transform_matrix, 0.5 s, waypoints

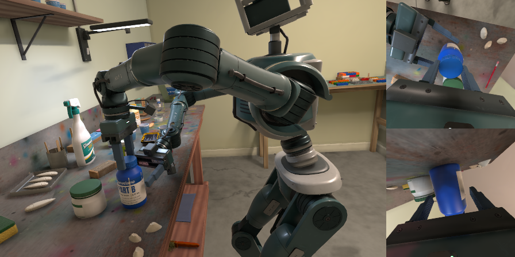R 464 211 68, 39 89 -25, -92 40 0, 88. L 473 227 133, 0 1 -100, 9 100 1, 51. Base. Camera 221 815 392, 10 -95 -29, -99 -8 -10
right matrix: -0.102 -0.916 0.388 0.464 -0.231 0.402 0.886 0.211 -0.967 0.001 -0.253 0.068; gripper: 0.088
left matrix: -0.996 0.092 -0.003 0.473 0.092 0.996 0.012 0.227 0.004 0.012 -1.000 0.133; gripper: 0.051
base: 0.000 0.000 0.000

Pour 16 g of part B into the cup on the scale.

right matrix: -0.102 -0.915 0.390 0.476 -0.231 0.403 0.886 0.240 -0.968 0.000 -0.253 0.052
left matrix: -0.996 0.092 -0.003 0.473 0.092 0.996 0.011 0.226 0.004 0.011 -1.000 0.134; gripper: 0.047
